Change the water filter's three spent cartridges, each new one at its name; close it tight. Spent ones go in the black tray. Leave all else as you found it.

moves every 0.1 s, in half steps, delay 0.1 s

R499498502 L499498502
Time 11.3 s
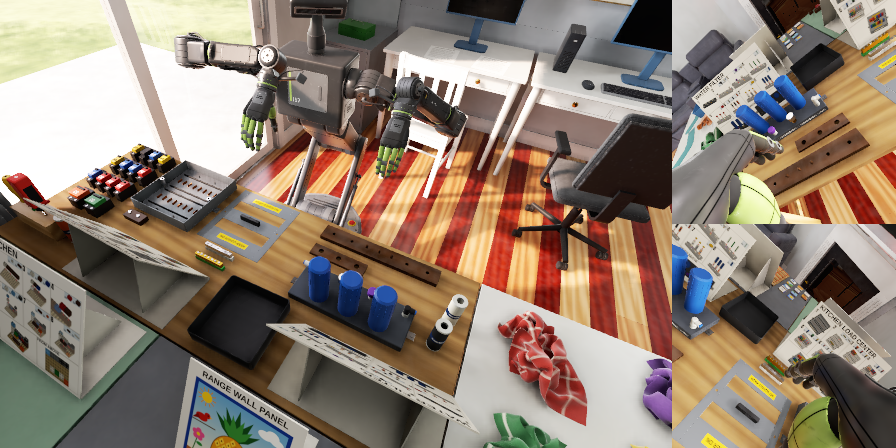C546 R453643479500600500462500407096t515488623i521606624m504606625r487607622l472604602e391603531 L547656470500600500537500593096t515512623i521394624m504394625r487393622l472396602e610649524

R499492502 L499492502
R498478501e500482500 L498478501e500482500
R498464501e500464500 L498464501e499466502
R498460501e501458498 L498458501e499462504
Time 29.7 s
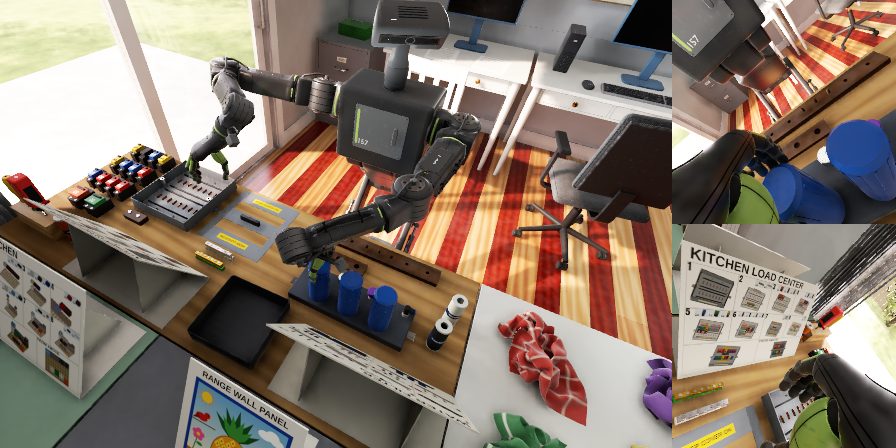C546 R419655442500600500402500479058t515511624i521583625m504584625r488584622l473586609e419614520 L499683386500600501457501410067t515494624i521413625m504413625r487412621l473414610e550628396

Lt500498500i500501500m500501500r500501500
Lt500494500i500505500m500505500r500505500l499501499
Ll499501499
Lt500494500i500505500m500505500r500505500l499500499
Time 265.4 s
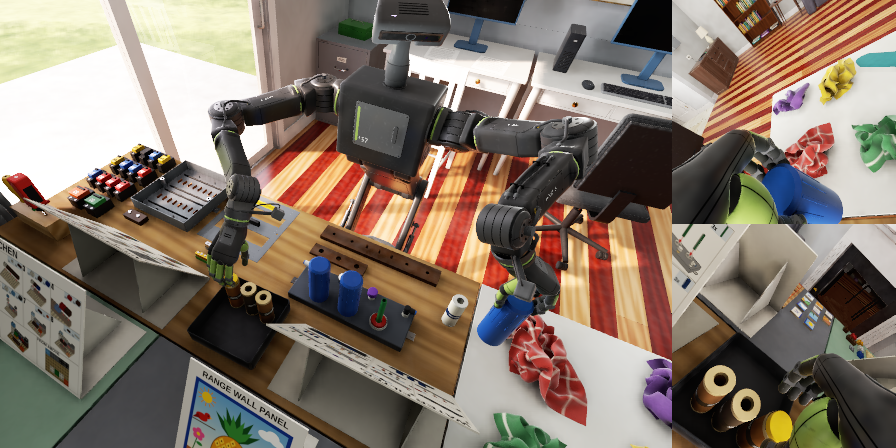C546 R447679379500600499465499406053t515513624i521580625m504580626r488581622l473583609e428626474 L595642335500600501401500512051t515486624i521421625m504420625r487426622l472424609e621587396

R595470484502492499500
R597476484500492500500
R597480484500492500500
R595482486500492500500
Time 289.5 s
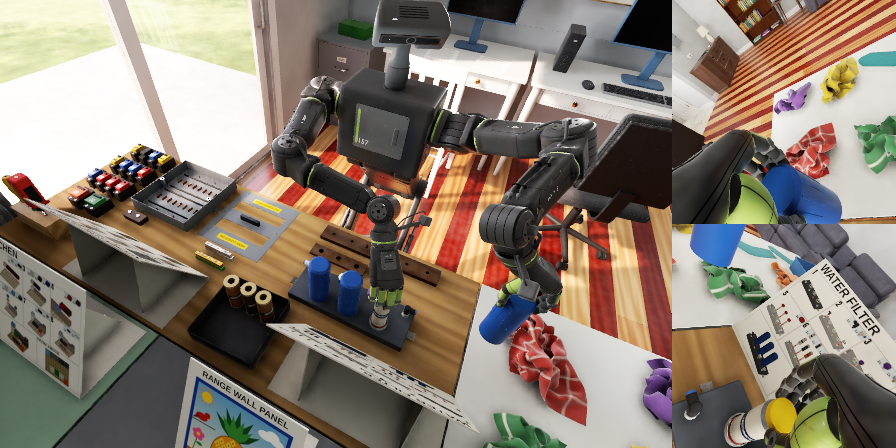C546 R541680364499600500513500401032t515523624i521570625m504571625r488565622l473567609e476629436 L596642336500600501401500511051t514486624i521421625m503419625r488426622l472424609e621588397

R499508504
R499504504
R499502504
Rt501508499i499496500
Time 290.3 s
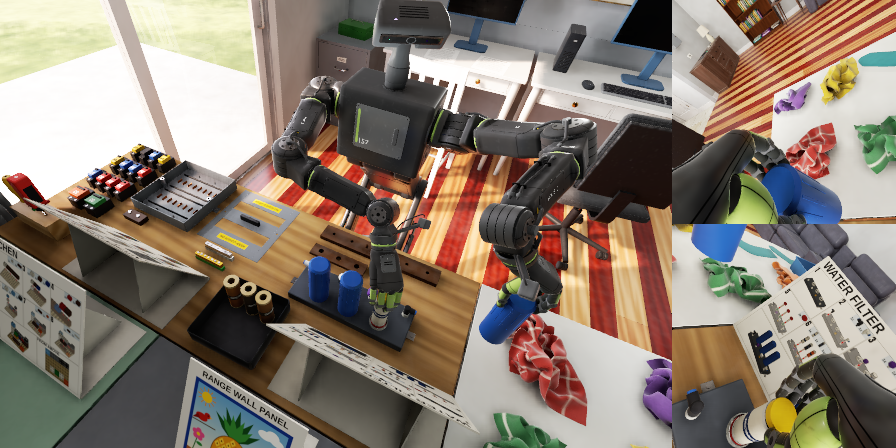C546 R541682364500600499513499401033t516523624i521570626m504571625r488565622l473567609e476630436 L596642336500600501401500511051t514486624i521421625m503419625r488426622l472424609e621588397

Rt500496500i500504500m500504500r500505500l500505500
R499500504500498500500t500491500i500510500m500510500r500511500l501512500 L490496508
R499498504m500509500r500511500 L471498517
R499484504m500505500r500511500l500508500e502504501 L449498528498500499500
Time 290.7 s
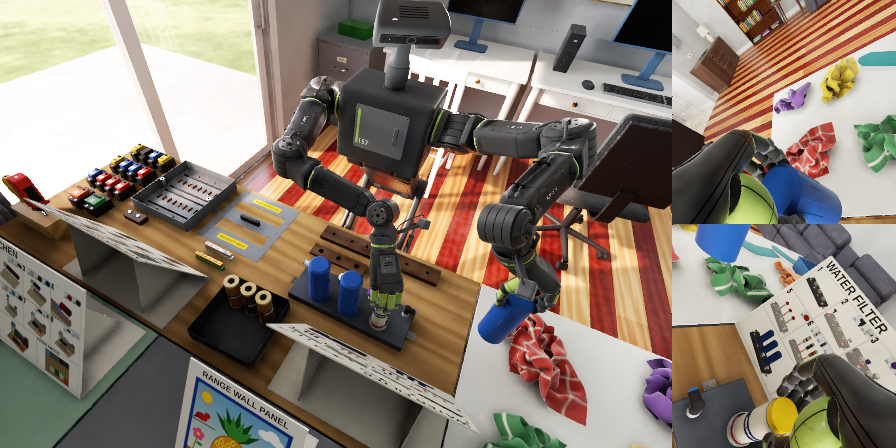C546 R541682364499600500515500401046t515517625i521577625m504578625r488573622l473575609e476630436 L595642336500600501401500511051t514486624i521421625m503419625r488426622l472424609e621588396

R499464504500502500500l499505500e505488497 L430498537
R492446508500506500500e498476499 L418500543t504461489r500504500
R479432517500508500500e482466504 L411500547
R461430531500508500500l500501500 L409498546
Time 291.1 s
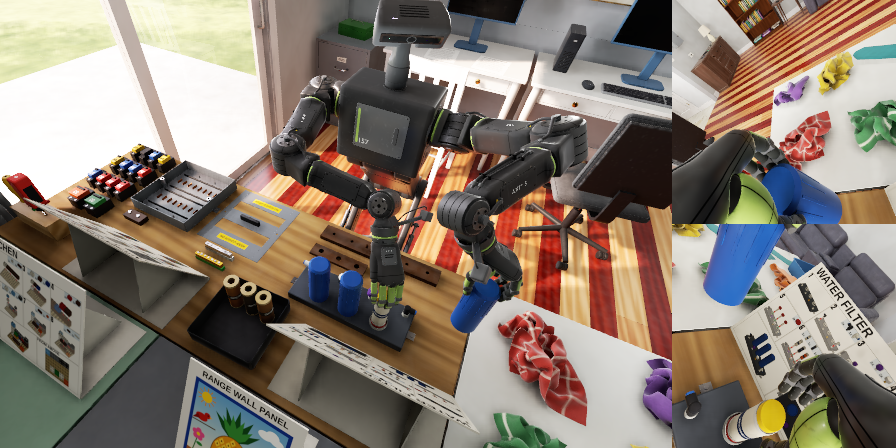C546 R540673365499600500512500401053t515513624i521580625m504580625r488581622l472582609e475628436 L579642344500600500401500511051t515486624i521421625m503419625r488426622l472424609e614586395

R444442547500510500500 L409502548502502501500
R432448554500510500500 L409498546t502461489r500501500
R426460559500510500500 L409500546e432494499
R426466561500512500500 L412500545e429490504
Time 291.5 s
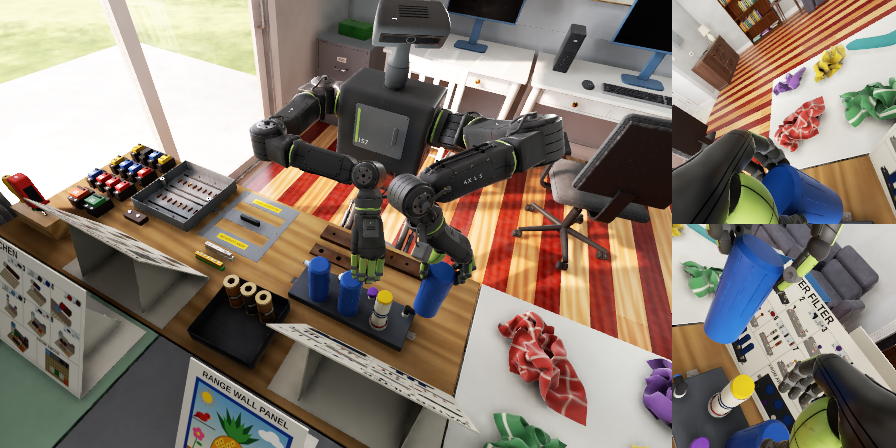C546 R527662375499600499505499400053t515513624i521581625m504580625r488581622l472583609e463620440 L559643354500600500401500512051t515486624i521421625m503419625r487426622l472424609e601584393

R424472563502512501500 L416500544e424482513
R424474563502510501500 L430500537e434486514
R421478564500510500500 L449498528e452498508
R421482564500512500500 L469498517e472502505
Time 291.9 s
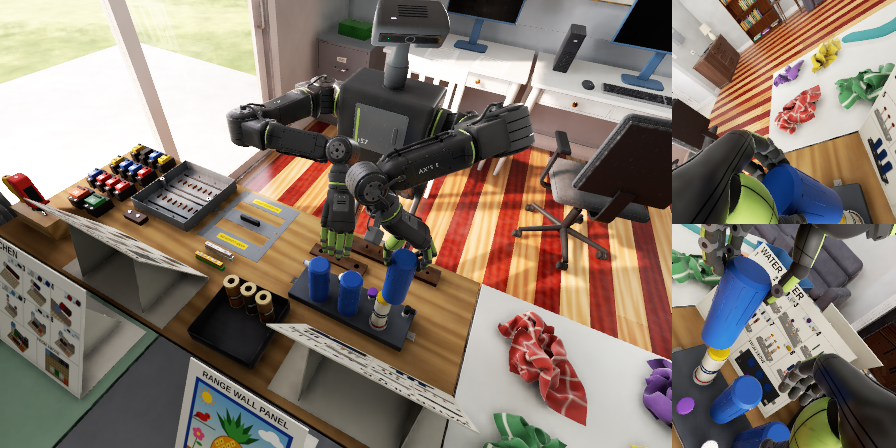C546 R510656388499600499496499400053t515513624i521581625m504580625r488581622l472583609e447617450 L542644362500600500401500512051t515486624i521421625m503419625r487426622l472424609e586581395

R424484563502512501500 L488498507
R424486563502510501500
R421490564502510501500 L503498503
R422494562502510501500
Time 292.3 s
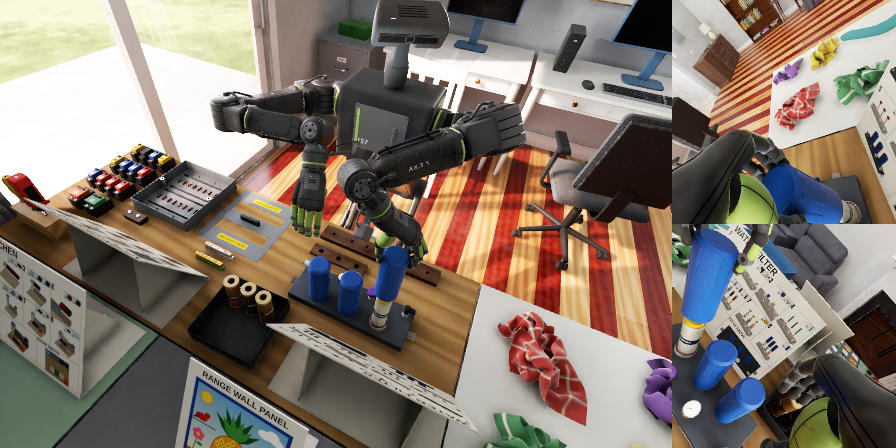C546 R493653401500600499488499401053t515513624i521581625m504580625r488581622l472583609e433616465 L539644363500600500401500512051t515486624i521421625m503419625r487426622l472424609e582581396

R426498559502510501500
R439504552502510501500
R457512538500508500500
R475512522500504500500
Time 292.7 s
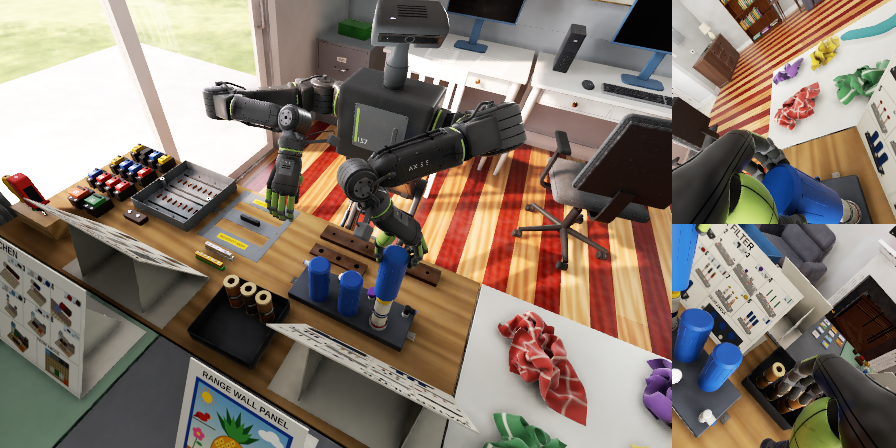C546 R478654413500600500480499402053t515513624i521581625m504580625r488581622l472583609e423618482 L539644363500600500401500512051t515486624i521421625m503419625r487426622l472424609e582581396

R492506508
R499500502
hold
hold
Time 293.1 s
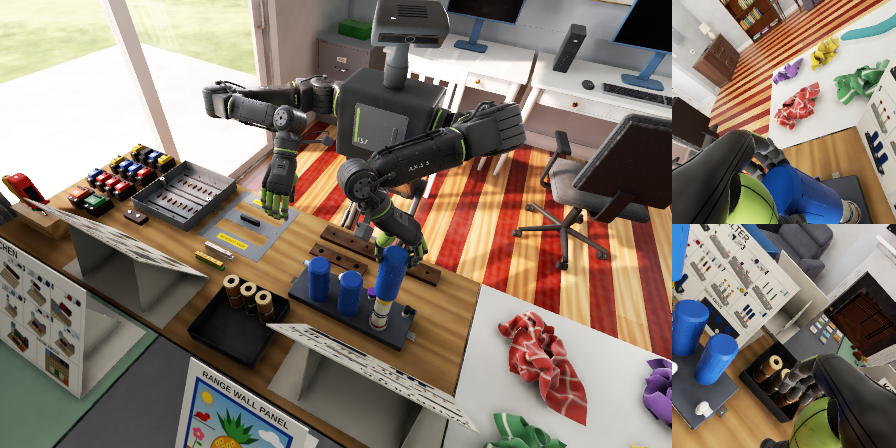C546 R475655415500600500479500402053t515513624i521581625m504580625r488581622l472583609e422619487 L539644363500600500401500512051t515486624i521421625m503419625r487426622l472424609e582581396

hold
R502498501
R504498499 L504498501
L506498500
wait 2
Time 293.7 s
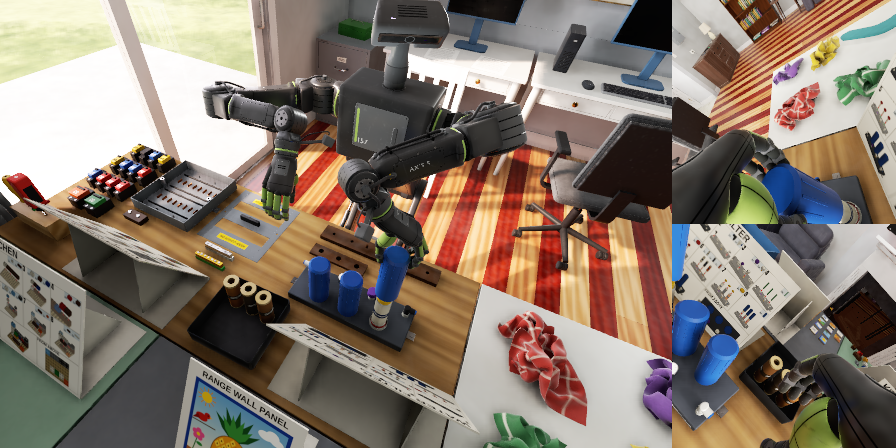C546 R476655414500600500479500402053t515513624i521581625m504580625r488581622l472583609e422619487 L540644363500600500401500512051t515486624i521421625m503419625r487426622l472424609e583581396

hold
L502520501
L502546501
L502570499
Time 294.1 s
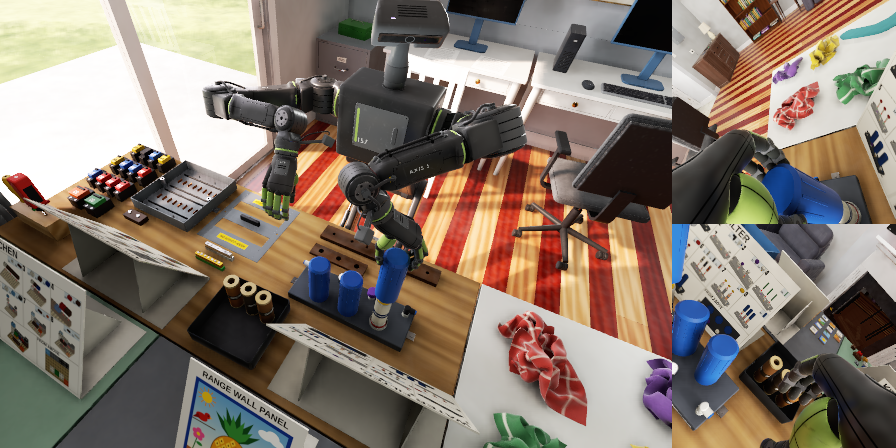C546 R476655414500600500479500402053t515513624i521581625m504580625r488581622l472583609e422619487 L540647363500600500401500512051t515486624i521421625m503419625r487426622l472424609e583582395

L502584499
L502592501t501461489r501502499
L501588502e483540485
L501576502r501504499
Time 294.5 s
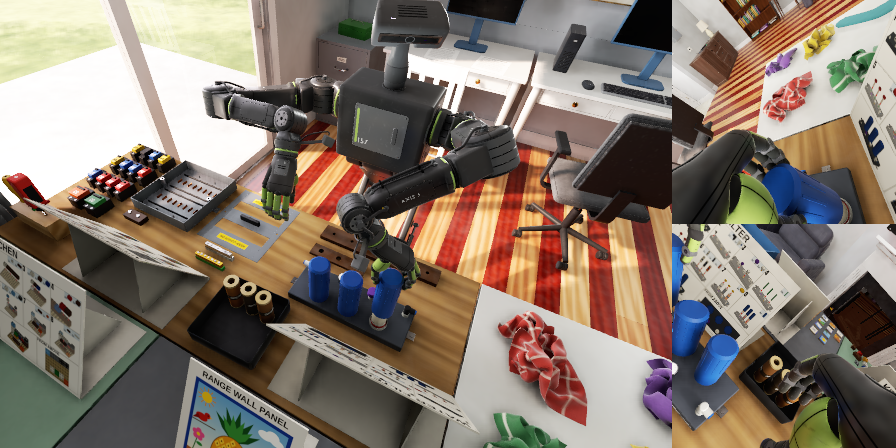C546 R476655414500600500479500402053t515513624i521581625m504580625r488581622l472583609e422619487 L540667362500600501401500512051t514486624i521421625m503419625r487426622l472424609e581591391

L501560502
L502542501
L502526501
L502516501
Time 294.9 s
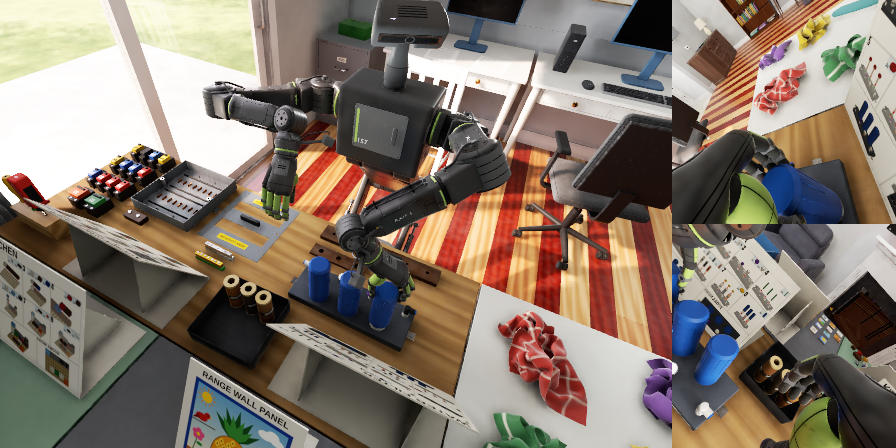C546 R476655414500600500479500402053t515513624i521581625m504580625r488581622l472583609e422619487 L540679362500600500401500512051t514486624i521421625m503419625r488426622l472424609e579598389

L501512502498508499500
L501506502498550499500
L501504502500594500500t504461489m501513497e547492494
L501502502500616500500e576504487
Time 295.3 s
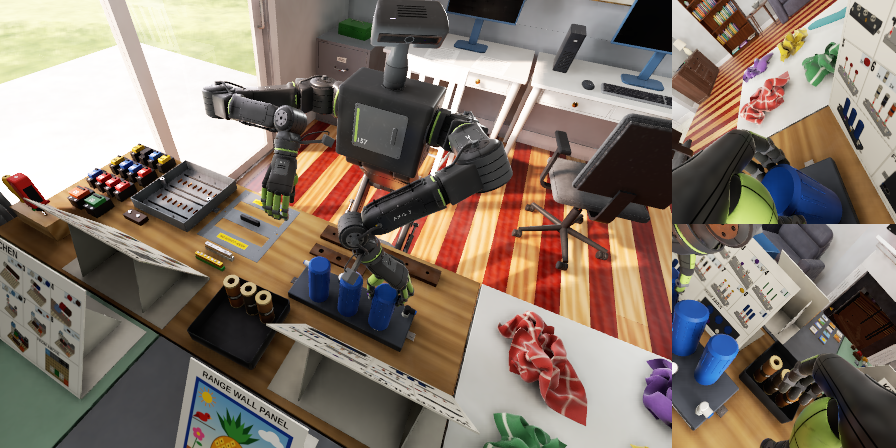C546 R476655415500600500479500402053t515513624i521581625m504580625r488581622l472583609e422619487 L540681363500600500407500537051t514486624i521421625m503420625r488426622l472424609e580598389

L503502503500620500500e595518486
L503502503498618499500
L503502503498618499500e612522500
L505502503498620499500t501460489r500501500
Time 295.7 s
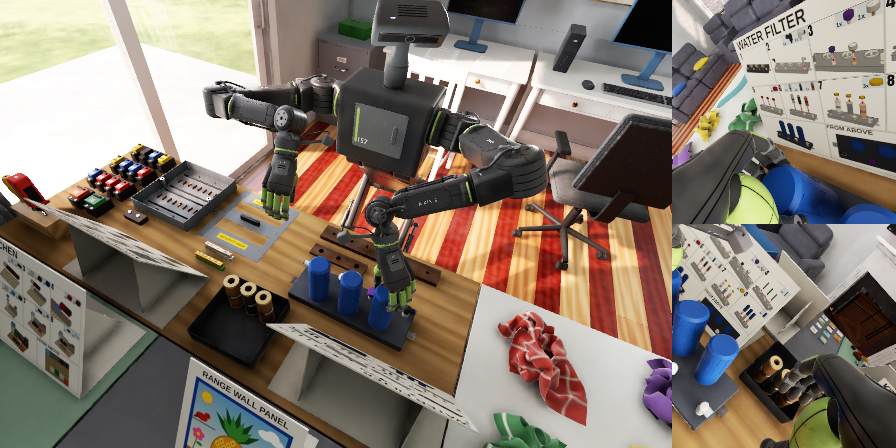C546 R476655414500600500479500402053t515513624i521581625m504580625r488581622l472583609e422619487 L539681364500600500470500595051t516487624i521421625m504420625r488427622l472424609e598599387

L506502502498618499500
L506500502498608499500e595512525
L508500502498596499500
L506500500498584499500
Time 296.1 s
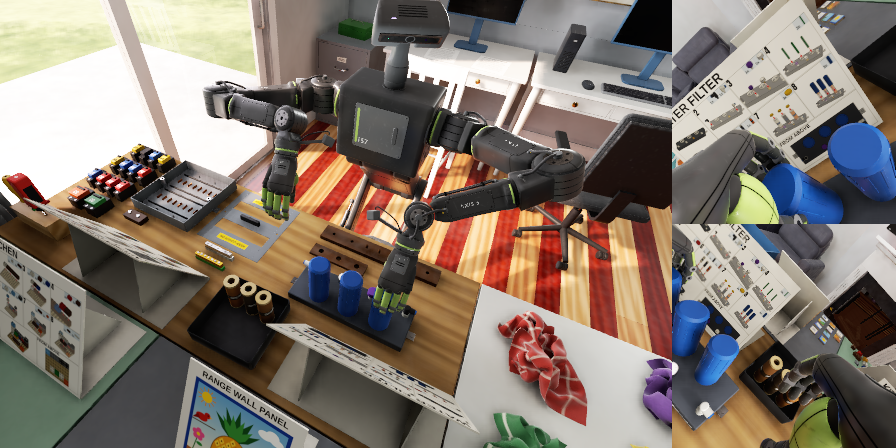C546 R476655414500600500479500402053t515513624i521581625m504580625r488581622l472583609e422619487 L539681365500600500551499586051t516486625i521421625m504420625r488427622l472424609e621603390

L506500500499570502500e529496514
L506500500499558502500
L507500498498552501500
L507500498498552499500e516522502
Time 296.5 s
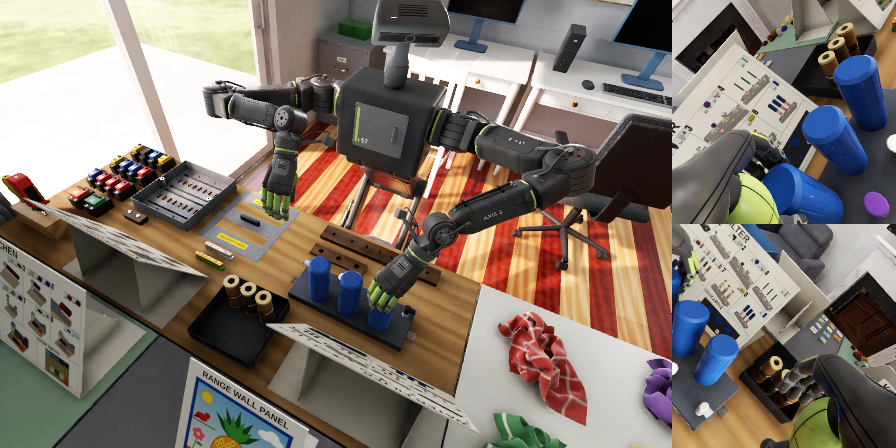C546 R476655414500600500479500402053t515513624i521581625m504580625r488581622l472583609e422619487 L539681365500600500586499551051t516486624i521421625m504420625r488427622l472424609e628602394

L507500498498554499500e517544498
L507500498500556500500
L507500496499558502500
L505498497499560502500t499462489r500503499
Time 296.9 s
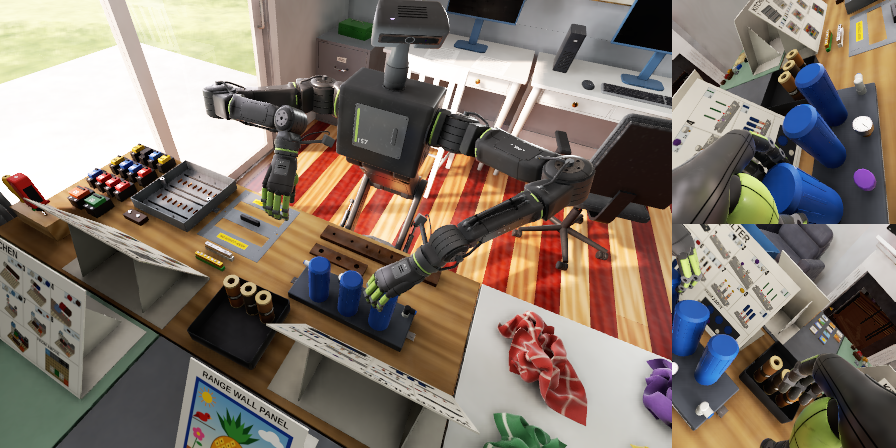C546 R476655414500600500479500402053t515513624i521581625m504580625r488581622l472583609e422619487 L540681365501600500599499513051t516486625i521420625m504419625r488426622l472424609e631609393

L505498497500570500500
L505498495500586500500e453532475
L505498495499598502500m501514497r501504499
L503498495499608502500e413518471
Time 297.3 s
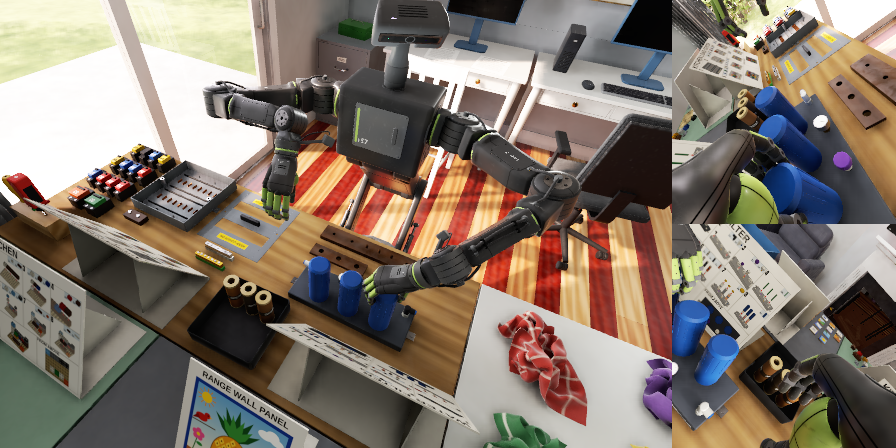C546 R476655414500600500479500402053t515513624i521581625m504580625r488581622l472583609e422619487 L540681365501600500590499456051t516485624i521420625m504419625r487426622l472424609e625616389

L503496497498616499500
L501494496498618499500e387506481
L501492496500618500500
L501490498500618500500e393496497
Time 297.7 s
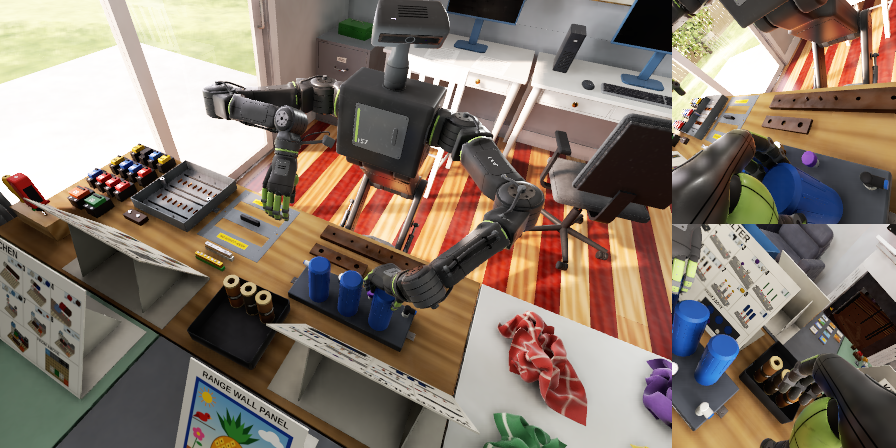C546 R476655414500600500479500402053t515513624i521581625m504580625r488581622l472583609e422619487 L541681364500600499525499403051t515485624i521420625m504419625r488426622l472424609e605620384

L498490499500600500500e417490503
L498490501501556498500
hold
hold
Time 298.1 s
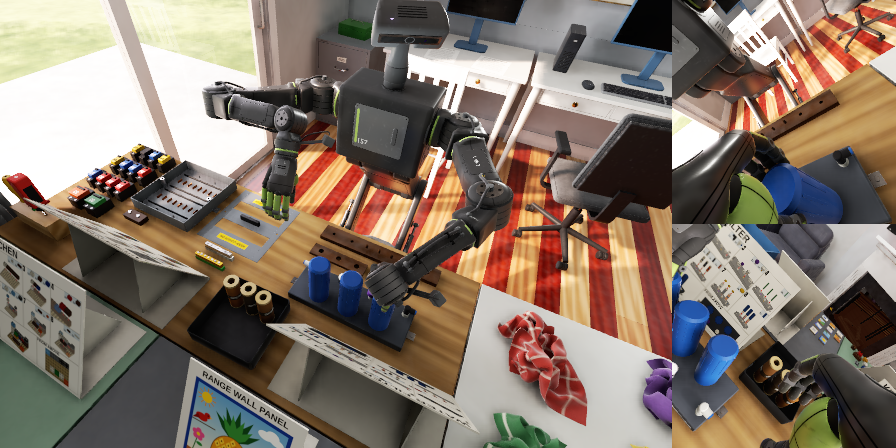C546 R476655414500600500479500402053t515513624i521581625m504580625r488581622l472583609e422619487 L541681363500600500469500405051t515485624i521420625m504419625r488426622l472424609e588619383

hold
L499494504t500476495i499514498m500509498r500503500
L499496504499498502500t500496500i500502500m500502500r500501500
L501498504499494502500t500502500i500498500m500498500r500498500l500498500
L499498502500494500500t500503500i500496500m500496500r500496500l500496500
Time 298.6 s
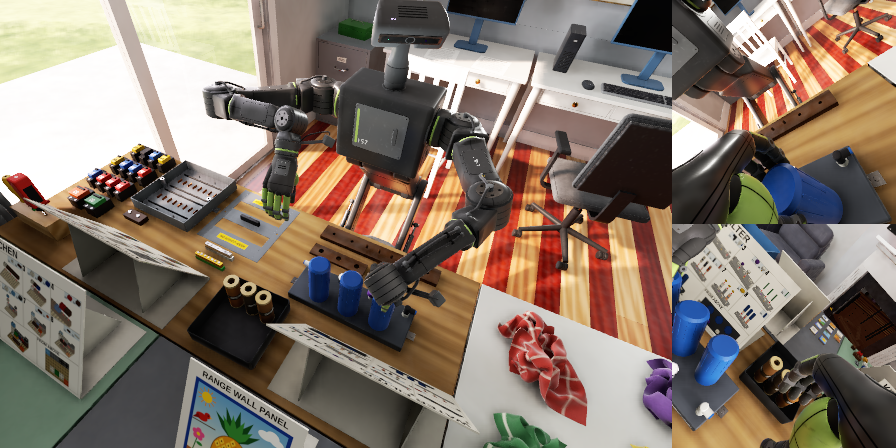C546 R476655414500600500479500402053t515513624i521581625m504580625r488581622l472583609e422619487 L541681364500600499470500405052t515486625i522420625m504419625r488426622l472424609e588619383

L499498502500496500500t500509499i500492500m500492500r500489500l500490500
L501498502500488500500t500510499i499490500m500491500r500488500l501491500
L503498503500448500500t500506500i499495500m500496500
L503500503500406500500t500500501i500501500m500501500l501498500e571506498
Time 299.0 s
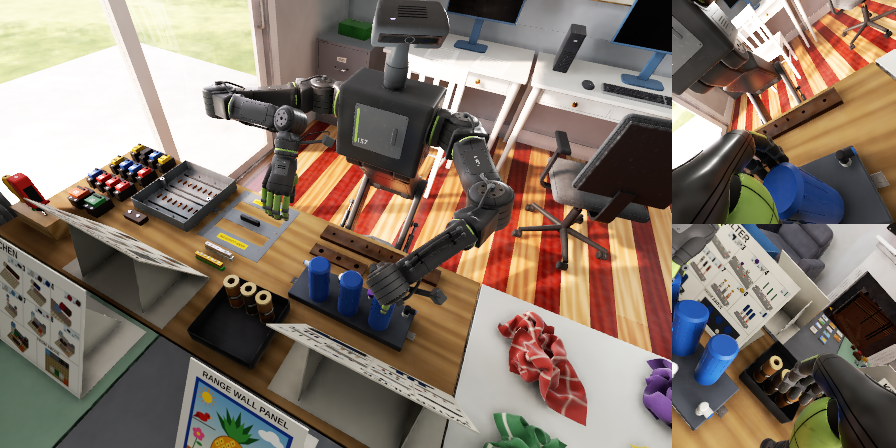C546 R476655414500600500479500402053t515513624i521581625m504580625r488581622l472583609e422619487 L540681364500600499475499403068t515494624i522412625m504411626r488416622l472415609e589619383

L505500503499388502500i500503500m500503500
L503498503501384502500t500498500l500499500e607494512
L501496504501382502500l500498500
L499496504499384502500t500499500e602484527
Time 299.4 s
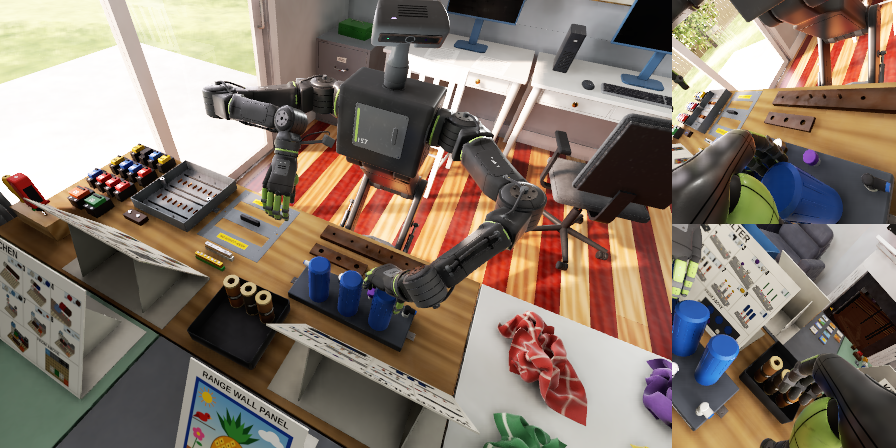C546 R476655414500600500479500402053t515513624i521581625m504580625r488581622l472583609e422619487 L541682364501600499550499413068t515495625i521412625m504412626r488412622l473413609e609619384

L499496504499392502500l500498500
L499498504501400502500
L497498503501414504500e547468525
L497496503499432504500
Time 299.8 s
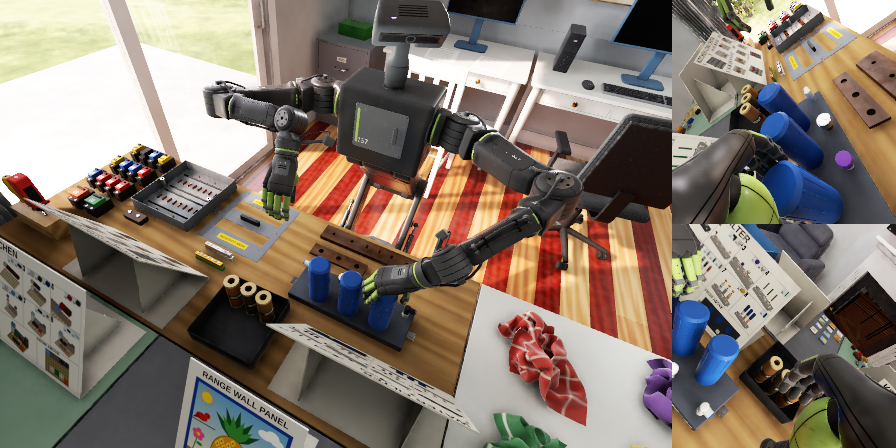C546 R476655414500600500479500402053t515513624i521581625m504580625r488581622l472583609e422619487 L541682364501600500597499478067t515494625i521412625m504412626r488412622l473411609e628616391

L497496503500444500500e509454513
L497498503500448500500
L498498501500448500500e495468505
L499498504500446500500e501492502
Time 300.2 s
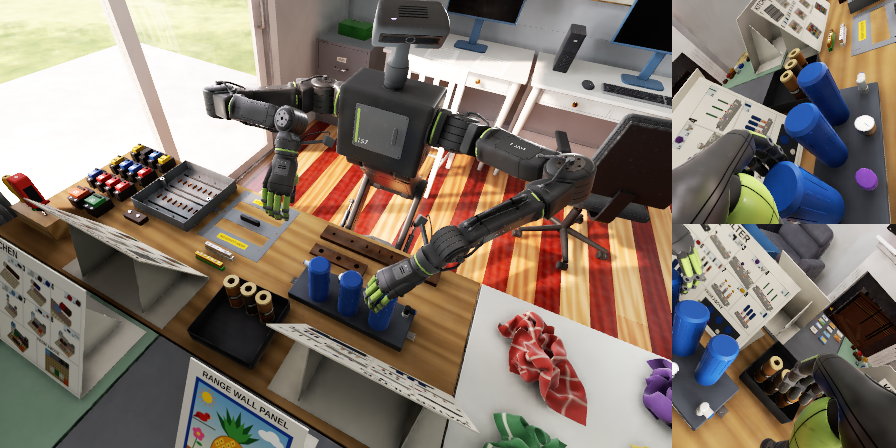C546 R476655414500600500479500402053t515513624i521581625m504580625r488581622l472583609e422619487 L540681364500600500597500524067t515494625i521413625m504412626r488412622l473412609e630606394

L499498502500444500500e505518497
L500498500500444500500e504536493
L500498500500442500500e494538490
L498498499500424500500e480548482
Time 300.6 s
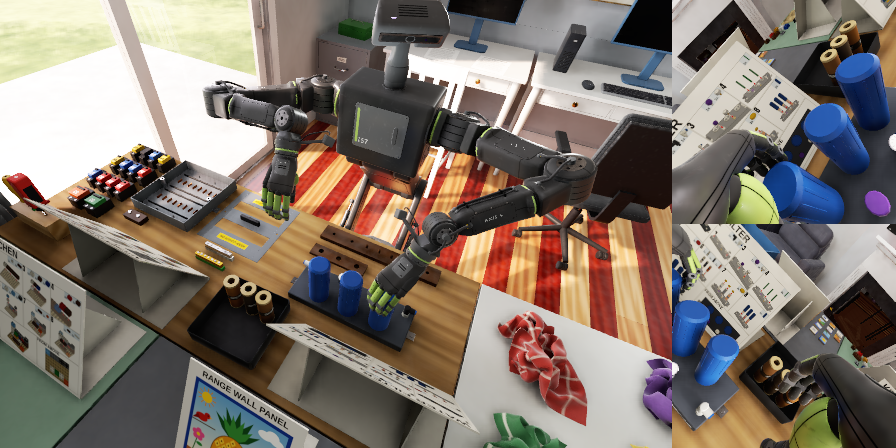C546 R476655414500600500479500402053t515513624i521581625m504580625r488581622l472583609e422619487 L540681365501600500580499560067t515494625i521413625m504412626r488412622l473412609e631609393

L498498499500404500500
L499498498498392501500
L496498499498388499500
L498498499500384500500e389492473
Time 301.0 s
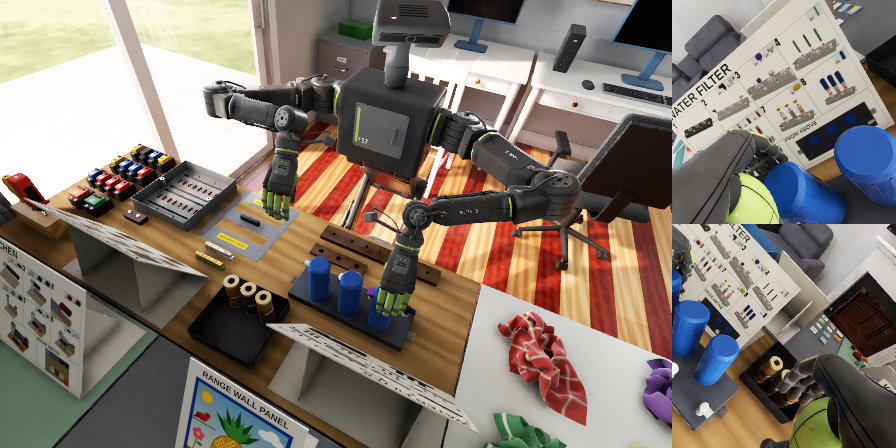C546 R476655414500600500479500402053t515513624i521581625m504580625r488581622l472583609e422619487 L540682364500600500524500597067t515494625i521413625m504412626r488412622l473412609e622615388

L500498500501384498500
L500496500501382498500e395496489
L501500502502384499500e397470500
L502498501502384499500e407454509
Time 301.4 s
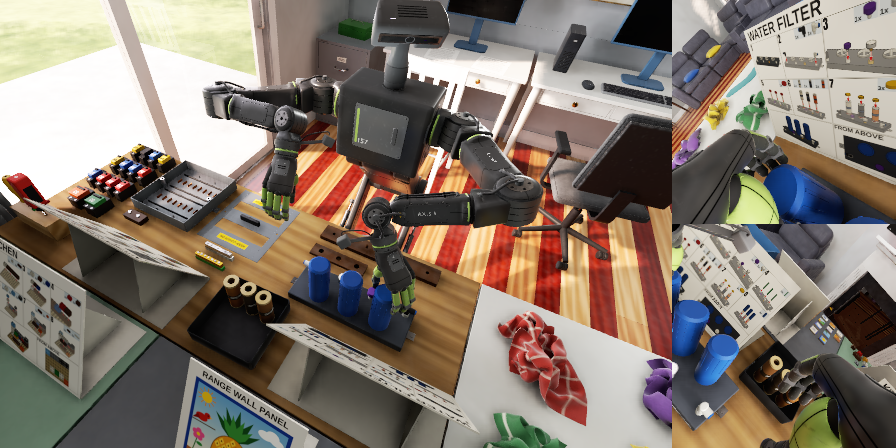C546 R476655414500600500479500402053t515513624i521581625m504580625r488581622l472583609e422619487 L539681363499600499441500581067t515494625i521413625m504412626r488412622l473412609e599615384

L502494499500384500500e418466512
L502496501500418500500e448484509
L502496501500466500500
hold
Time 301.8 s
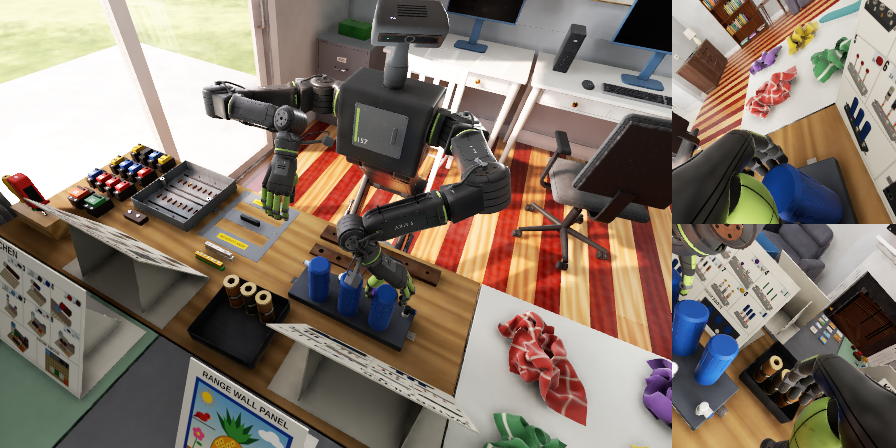C546 R476655414500600500479500402053t515513624i521581625m504580625r488581622l472583609e422619487 L540682363500600499401500516067t515494625i521413625m504412626r488412622l473412609e583608385

hold
Li500502500m500502500r500502500l499500500
Lt500492500i500505500m500505500r500505500l499502500
Li500505500
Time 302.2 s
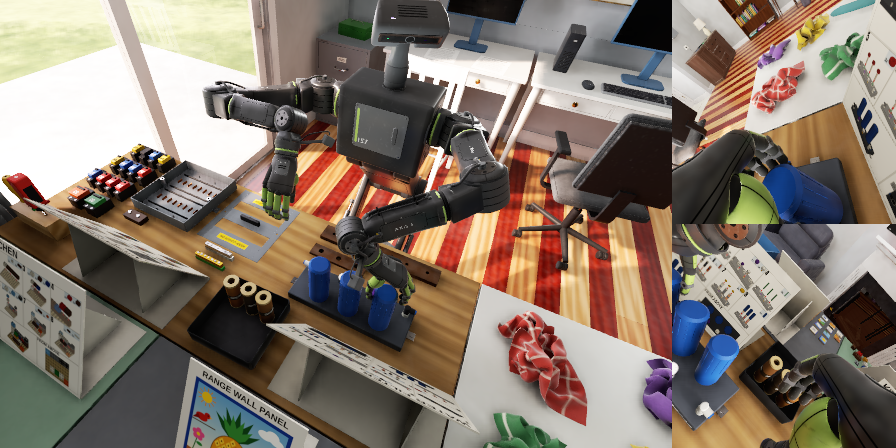C546 R476655414500600500479500402053t515513624i521581625m504580625r488581622l472583609e422619487 L540681363500600499401500513066t515494625i521413625m504412626r488412622l473412610e583608385

Lt500497500i500505500m500505500r500505500l500500499
L501498502t500501500i500501500m500501500r500506500l500500499
Lt501489499i500506500m500503499l499503498
Lt502474495i500513498m500507498
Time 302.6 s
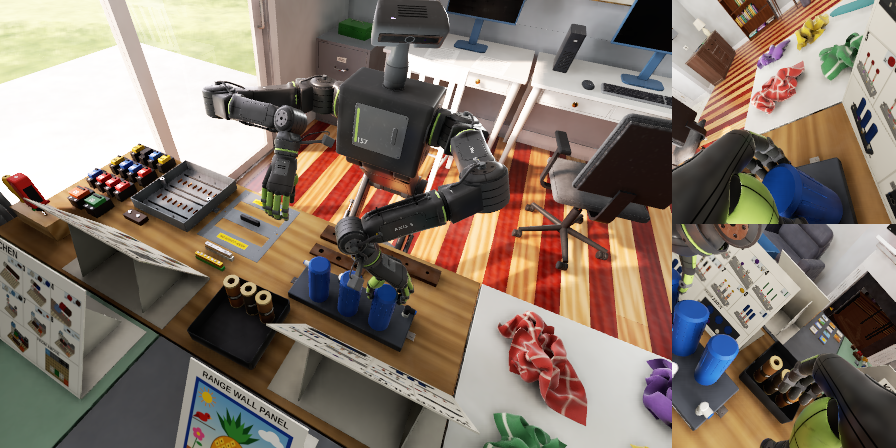C546 R476655414500600500479500402053t515513624i521581625m504580625r488581622l472583609e422619487 L540681363500600499401500513057t515489625i521418625m504417626r488419622l473418611e583608385

Lt503464491i499518497m500510498
Lt502470494i499515498m500509499
L504498501500534500500t501474495m500510499r500504500l500503500
L503498503502584501500t501481497i500512499m501509499
